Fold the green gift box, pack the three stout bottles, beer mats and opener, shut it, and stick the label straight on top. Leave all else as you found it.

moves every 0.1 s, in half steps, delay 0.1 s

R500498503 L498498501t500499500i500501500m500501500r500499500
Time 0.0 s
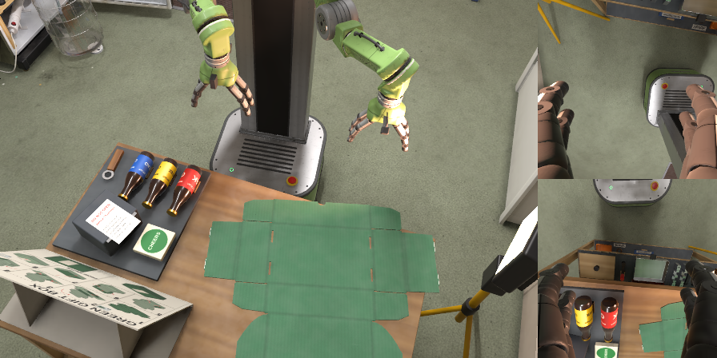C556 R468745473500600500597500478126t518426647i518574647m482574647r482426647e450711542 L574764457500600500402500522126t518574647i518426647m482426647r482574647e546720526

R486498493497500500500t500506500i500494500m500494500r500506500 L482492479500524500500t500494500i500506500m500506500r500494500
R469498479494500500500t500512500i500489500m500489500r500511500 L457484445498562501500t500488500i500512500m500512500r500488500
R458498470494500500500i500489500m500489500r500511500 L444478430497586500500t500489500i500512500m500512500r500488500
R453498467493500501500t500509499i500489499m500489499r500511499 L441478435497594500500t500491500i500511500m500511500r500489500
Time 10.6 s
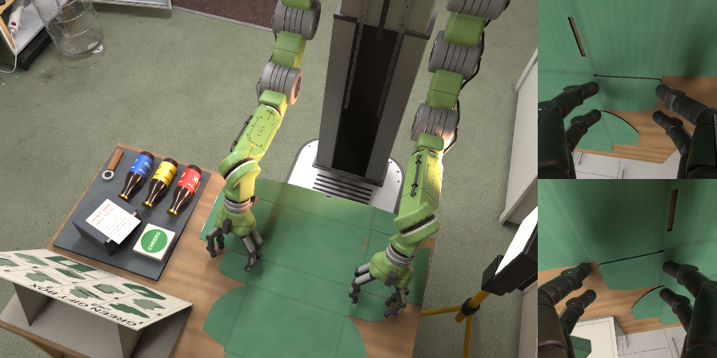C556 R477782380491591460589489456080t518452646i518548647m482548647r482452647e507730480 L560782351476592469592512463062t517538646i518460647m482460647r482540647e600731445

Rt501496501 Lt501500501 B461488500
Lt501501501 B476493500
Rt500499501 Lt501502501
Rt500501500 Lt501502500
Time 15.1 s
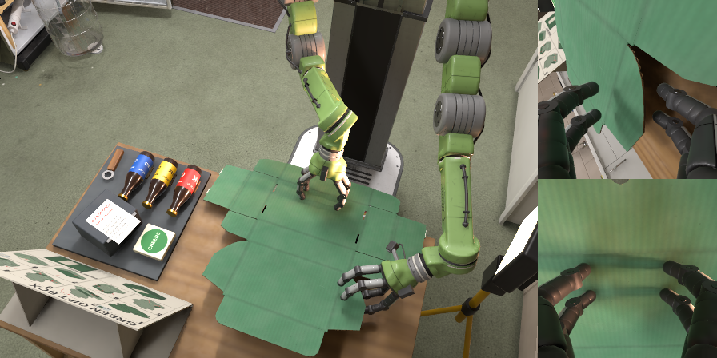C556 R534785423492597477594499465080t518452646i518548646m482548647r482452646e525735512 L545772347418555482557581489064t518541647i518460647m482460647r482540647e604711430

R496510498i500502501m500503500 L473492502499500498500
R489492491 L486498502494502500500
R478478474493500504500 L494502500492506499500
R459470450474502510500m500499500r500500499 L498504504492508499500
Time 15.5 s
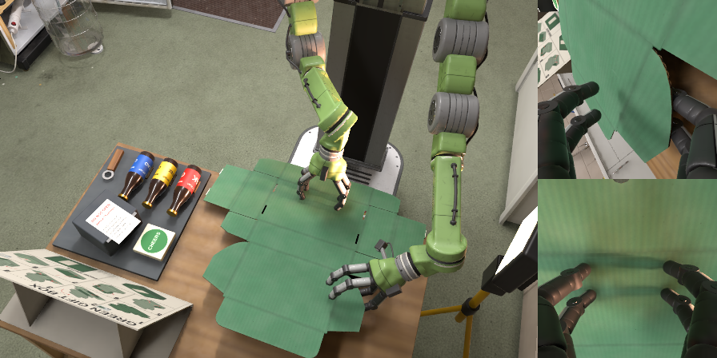C556 R533783421491597477594500465082t518452646i518549647m482550647r482451648e525735510 L541772347419555481558581486064t518541647i518460647m482460647r482540647e602711431

R453474443462502514500i500499500 L500500506490508501500
R458488452459500517500t500500501m500498500r500501499 L501500510490506501500
R471504467461500516500 L499498508490506501500
R484522485464500513500 L501502507492508499500
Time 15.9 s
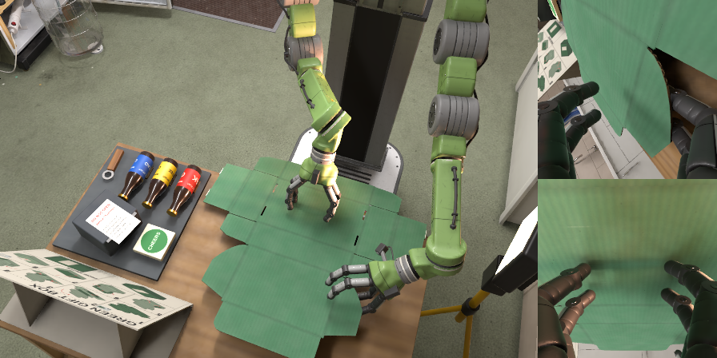C556 R524780409482587453593500464081t518452646i518549647m482549647r482452647e523738515 L540773348418554482557579478064t518541647i518460647m482460647r482540647e603712431

R493528495469500511500i500499500 L501492507483512499500
R500524503479500510500i500498500 L503472519466524498500
R501518507485500507500t500503500i500495500m500495500r500504500 L507456529452536497500t500499500i500501500m500501500
R498518507488500508500t501509499i500488500m500487499r500513499 L508448530448540495500t500494499i500509499m500509499r500489499
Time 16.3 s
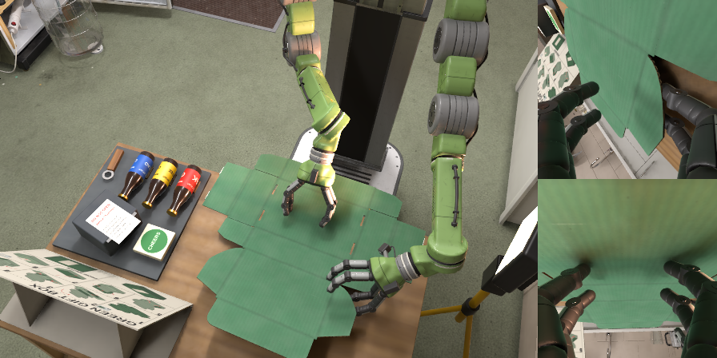C556 R523781407477575438593499464082t518451647i518548646m482548647r482452647e523740521 L541770350416552484554574461066t518542647i518460647m482460647r482542647e603714433

R498518507488500508500t501513500i500483500m500483499r500517499 L511446531448542492500t500488498i500519497m500519497r500478497
R497518508488498508500t501510499i500487500m500491499r500510499 L510446533450546491500t500482497i500525494m500525494r500470494
R496518511490498506500t501504500i500492500m500500501r500500501 L516446542451548490500t500491498i500513497m500513497r500482496
R498518513490500506500t500499500i500497500m500506500r500494500 L523444557453548488500t500491499i500508499m500508499r500486498
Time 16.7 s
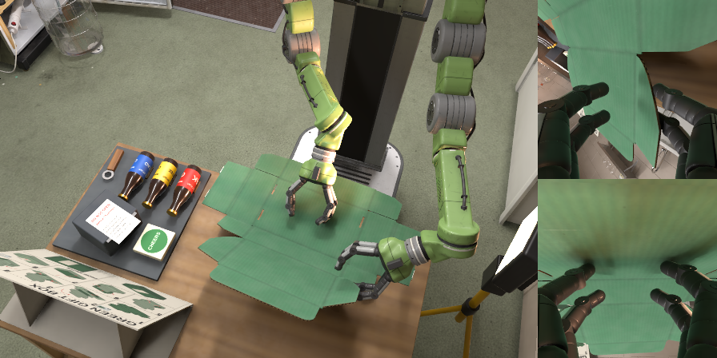C556 R523781407474566430594499465068t518459646i518543646m482534646r482466646e522742527 L544758358415553491536544418033t518528645i518480643m482480643r482527645e606721441

R499518511492500507500t500497501i500500501m500508501r500492501 L532446573458548489500i500501502m500501502r500493500
Ri500501501m500507500r500493500 L538456586467544492500t500497501i500499502m500499502r500496501
R497516508501500502500t501497500i500502501r500495500 L540470595474540491500i500498502m500498502
Rt501496500m500504500r500496500 L542484596478538490500r500500501
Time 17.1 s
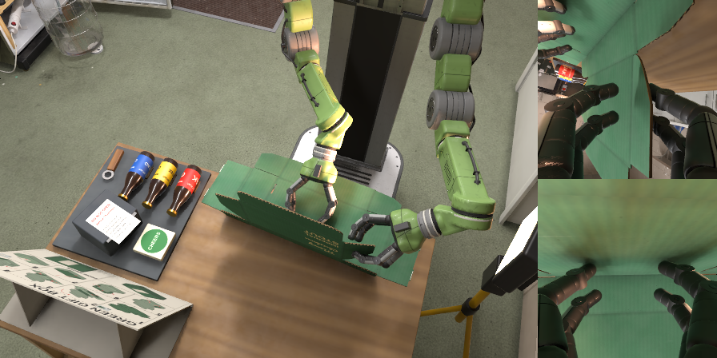C556 R524781407473561426594499465069t518458647i518542646m482542647r482458647e522742529 L551748374419558501510515402028t518526646i518482644m482482644r482521645e609727451

Ri500503501 L543492598482540489500i500498501m500498501
Rr500498500 L543506598487542485500t500500501i500493501m500493501r500506501
L540516592491540481500t500506500i500487501m500487501r500511501
Rt501496500i500504500m500501500r500499500 L533520577496534477500t500513500i500483501m500483501r500516501
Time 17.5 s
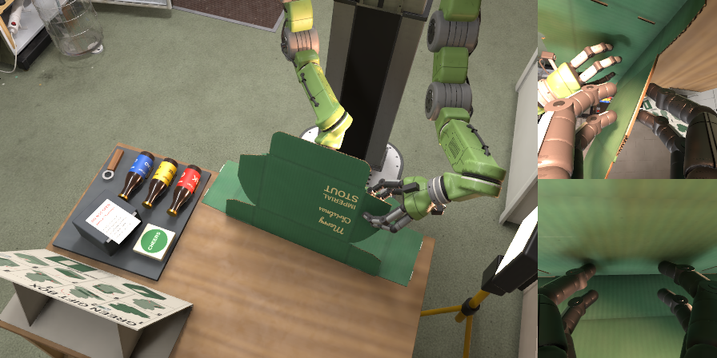C556 R524781407473561425594499465069t518457646i518543646m482545647r482455647e522742529 L560747393426566512486502401032t518527646i518479645m482479645r482522646e610729459

Rr500499500e500502500 L524522564502526475500t500515499i500485500m500485500r500515500e494474529
Rm500501500 L519526555505518475500t500512499i500490500m500490500r500510500
Rm500501500e500502500 L508514530e497464521
Rr500499500 L486488475502492511500e502480487
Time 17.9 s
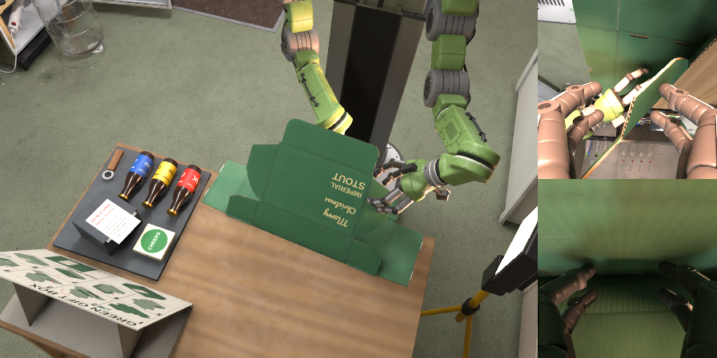C556 R524781407473561425594499465070t518457646i518543646m482546647r482454647e522742528 L566752407442578523468504405066t518545646i518462646m482462646r482538647e610725467

L468472430501478528500t500498500
L460476408503468534500t500497500
L457484405507462529500t500496500
Re500490503 L456494403514460519500t500495501e500508479
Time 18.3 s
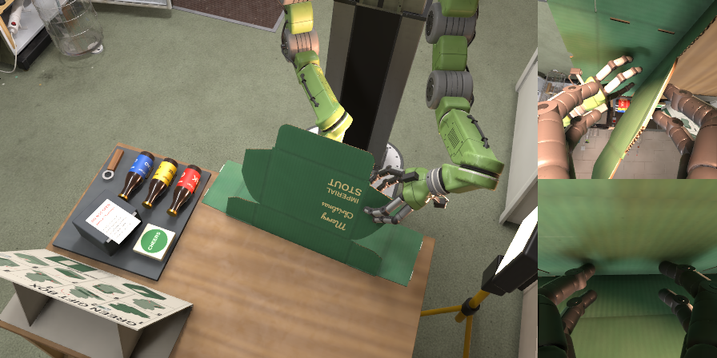C556 R524781407473561426594499465070t518457646i518543646m482546647r482454647e522743528 L560748393426566515483503401069t518545646i518460646m482460646r482540647e610724458

L464498404519460510500t500495501e491486444
L484496403522464507500t500496501
L509492416518470503500t500497500
L533484440509478492500
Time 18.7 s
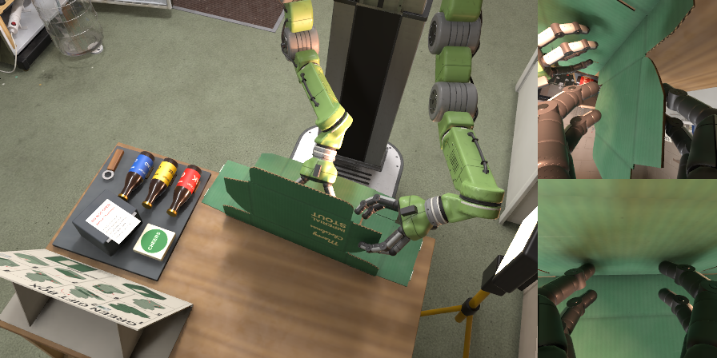C556 R524781407473561426594499465070t518457646i518543646m482546647r482454647e522742528 L554747372419558504508517402064t518540647i518460646m482460646r482540647e610719445

L544482475496488477500
L544484517484500458500t500501500
L539488548475510444500t500501500
L538488559473514439500
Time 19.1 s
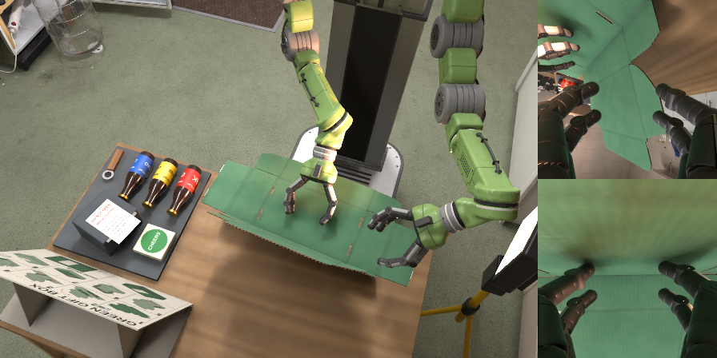C556 R524781407473561426594499465070t518456646i518543646m482546647r482454647e522742529 L563745369429571497516513402063t518539647i518460646m482460646r482540647e610717446

L538490562475514437500
L538490559475514437500
R495514507510500499500 L529498567472514447500
R491508505523500493500 L504520587472514471500
